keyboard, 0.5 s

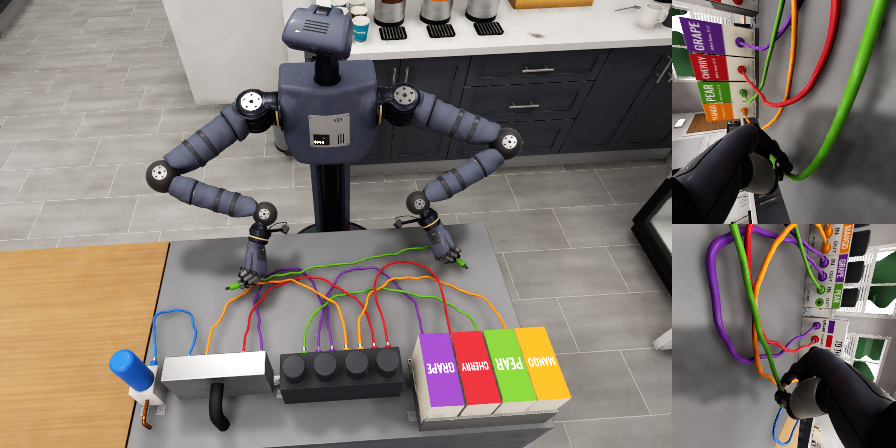R -304 1145 676, -68 68 -28, 46 9 -89, 0, tips 15 41 123, 16 59 127, 6 45 62, -10 43 56, -22 42 51. L 356 1174 775, 71 71 1, 5 -6 100, 0, tips 2 -47 120, 18 -46 121, 7 -45 64, -10 -42 57, -22 -41 52. Base. Camera 2052, -1 79 62, 100 2 0

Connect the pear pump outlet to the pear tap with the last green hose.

L> z18 thumb -1 31 9 index -4 -28 9 middle 0 2 6 ring 0 2 7 little 1 1 5
